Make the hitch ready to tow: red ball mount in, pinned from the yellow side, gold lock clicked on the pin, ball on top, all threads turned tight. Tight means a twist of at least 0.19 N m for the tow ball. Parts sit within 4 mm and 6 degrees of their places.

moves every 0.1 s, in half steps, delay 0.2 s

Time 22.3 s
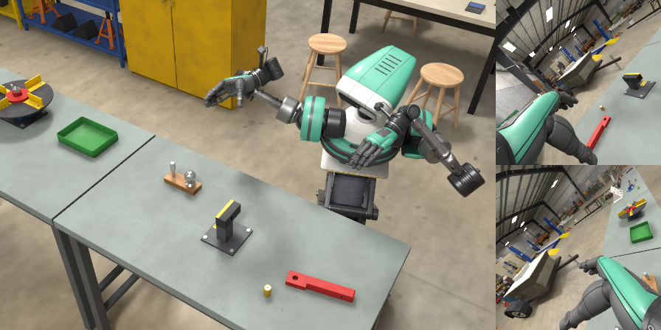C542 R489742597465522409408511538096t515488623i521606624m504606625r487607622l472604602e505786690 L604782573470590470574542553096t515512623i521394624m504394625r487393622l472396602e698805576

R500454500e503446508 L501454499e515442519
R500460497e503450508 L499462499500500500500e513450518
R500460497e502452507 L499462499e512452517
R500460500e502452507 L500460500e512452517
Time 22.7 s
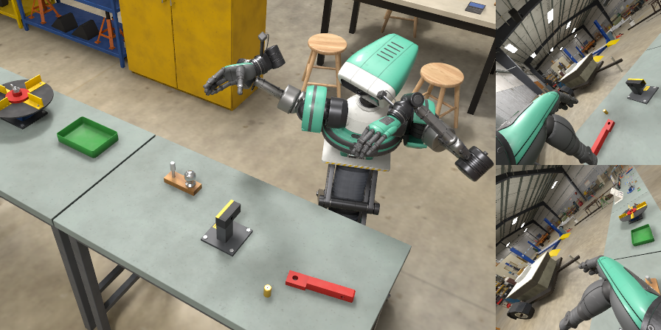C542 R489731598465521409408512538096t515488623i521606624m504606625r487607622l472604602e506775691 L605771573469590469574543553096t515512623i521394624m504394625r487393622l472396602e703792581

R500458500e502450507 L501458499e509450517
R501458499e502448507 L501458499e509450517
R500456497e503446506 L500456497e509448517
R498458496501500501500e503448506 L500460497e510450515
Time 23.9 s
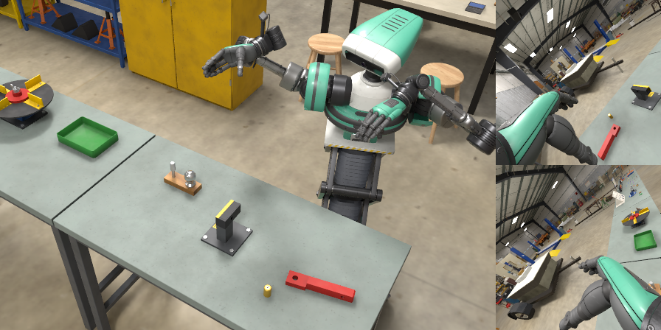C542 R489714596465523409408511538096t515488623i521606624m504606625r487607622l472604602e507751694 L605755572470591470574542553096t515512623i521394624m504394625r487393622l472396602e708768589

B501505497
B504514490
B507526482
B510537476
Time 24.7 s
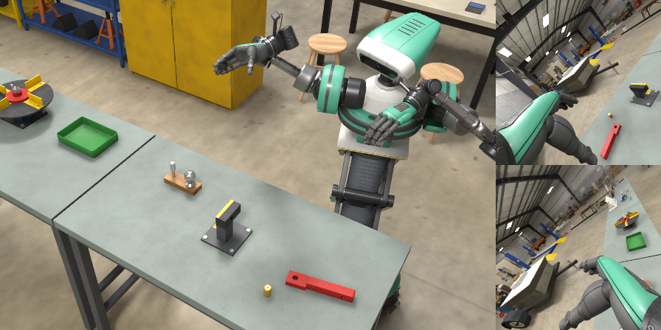C542 R501714600457522413412511547096t515488623i521606624m504606625r487607622l472604602e528751695 L614754565468591473579542546096t515512623i521394624m504394625r487393622l472396602e718768572

B520565456
B520565456
B519564457
B517560459
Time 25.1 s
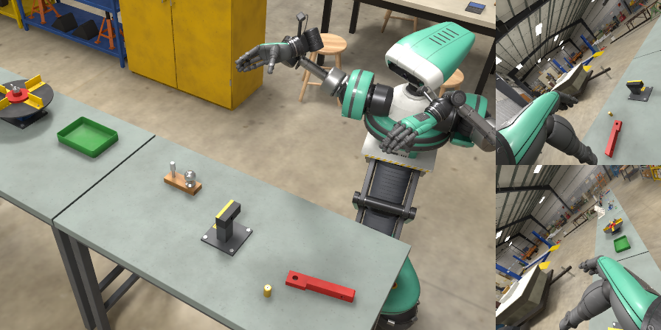C542 R517714603446522419419511557096t515488623i521606624m504606625r487607622l472604602e556751694 L625754554464591477584542535096t515512623i521394624m504394625r487393622l472396602e729768547

B515554464
B513546469
B511537475
B508527482
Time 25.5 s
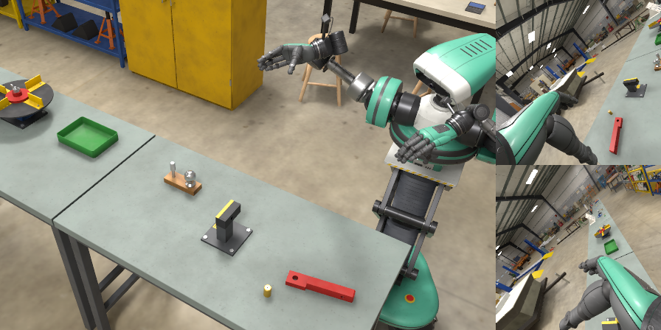C542 R532713603437522425425511566096t515488623i521606624m504606625r487607622l472604602e580751690 L634754543462591481587542526096t515512623i521394624m504394625r487393622l472396602e736768526

B504516490
hold
hold
hold
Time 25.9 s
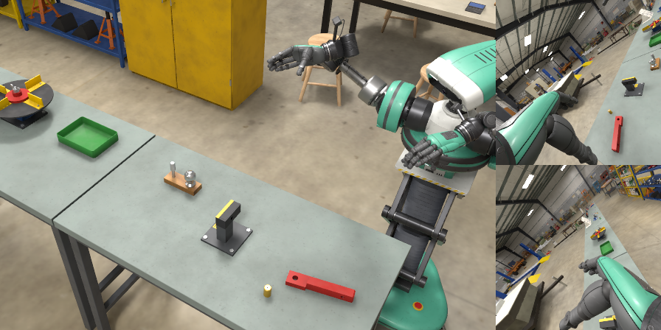C542 R537714602435523428428511569096t515488623i521606624m504606625r487607622l472604602e588751688 L636754539461591483588542523096t515512623i521394624m504394625r487393622l472396602e738768518

hold
hold
hold
hold
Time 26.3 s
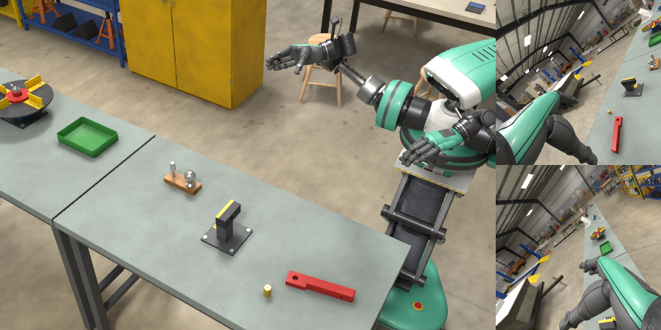C542 R536714604435523428428511568096t515488623i521606624m504606625r487607622l472604602e588751689 L635754540461591483588542523096t515512623i521394624m504394625r487393622l472396602e738768519

hold
hold
hold
Re510490507
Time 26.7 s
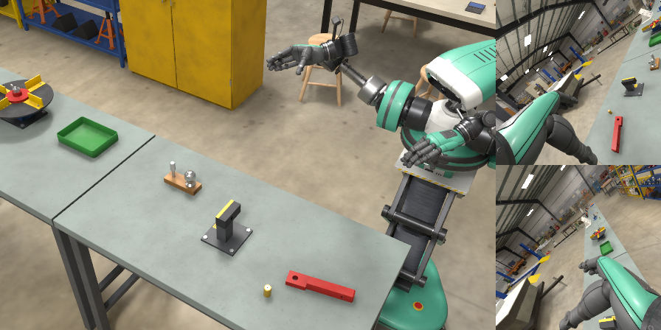C542 R536714604435522428428511568096t515488623i521606624m504606625r487607622l472604602e588751688 L636754540461591483588542523096t515512623i521394624m504394625r487393622l472396602e738768518

Re519482512
R497502500501500499500t500503501i500497501m500497500r500497500l500498501
R476520505507496496500t500508501i500492501m500491500r500491500l500494503
R451542508514494491500t500512501i500489501m500488500r500488500l500492504
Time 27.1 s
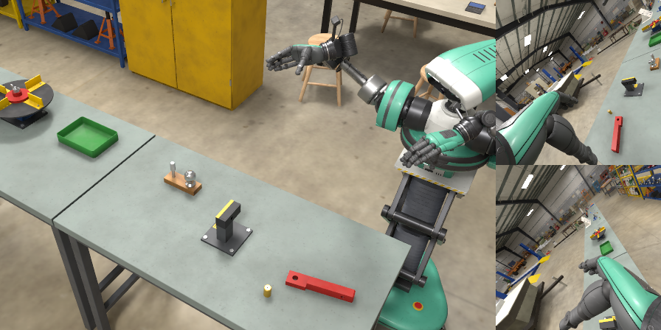C542 R536714603435523428428511568096t515488623i521605624m504606625r487606622l472604602e590749690 L636754540461591483588542523096t515512623i521394624m504394625r487393622l472396602e738768518

R432564507520490488500t500512500i500488500m500488500r500488500
R427578505524488487500t500511500i500489500m500488500r500488500l500496502
R431586497527484487500t500512500i500489500m500488500r500488500l501493503
R438588493527484487500t500510500i500496500m500497500r500494500l501491503
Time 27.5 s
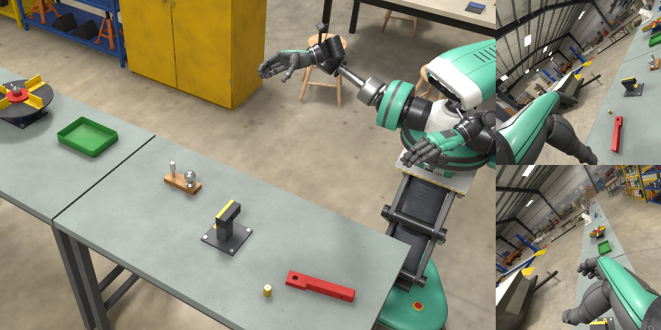C542 R524727605442537427424508565074t515502624i521591625m504591625r488591622l472596606e585759689 L636754540461591483588542523096t515512623i521394624m504394625r487393622l472396602e738768519

R444592486527482489500t502531496i500485499m500493499r500495500l501490502
R450596480527480489500t500502500i500497500m500497500r500498500e465588456
R457598473527478489500t501517497i500489499m500492499e475584457
R462600470527478489500t499487501i500505500m500500501
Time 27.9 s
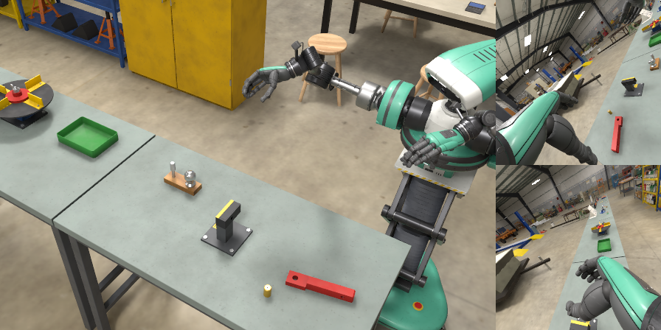C542 R512746602456555429416503555040t516525623i521578625m504583625r488583622l473585609e578776683 L636754540461591483588542523096t515512623i521394624m504394625r487393622l472396602e738768519

R471600467525476491500i500504500m500501500
R478598462524474492500
R485598458524472495500
R489596454524472495500t500498500
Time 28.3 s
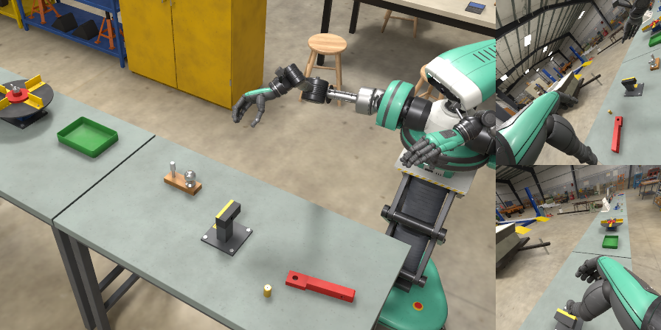C542 R506768596473571435408501539053t515514624i521582625m504582625r488583622l473585609e576786678 L636754540461591483588542523096t515512623i521394624m504394625r487393622l472396602e738768518

R494596448524472495500
R503592445523470497500
R510590443521468498500
R514586442520468500500
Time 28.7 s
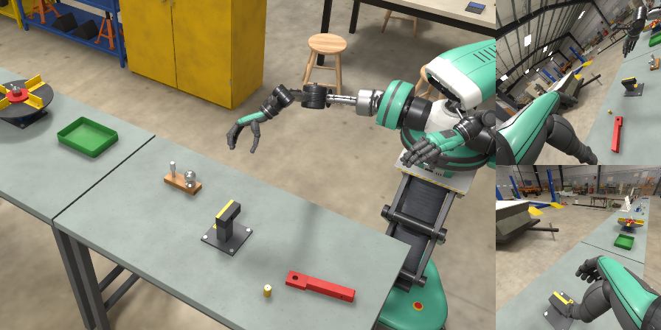C542 R506789585488582444402499519055t515512624i521582625m504582625r488583622l473585609e575791673 L636754540461591483588542523096t515512623i521394624m504394625r487393622l472396602e738768519

R520582439520468500500
R524580437520468500500
R530576437518466501500
R534572435517466502500
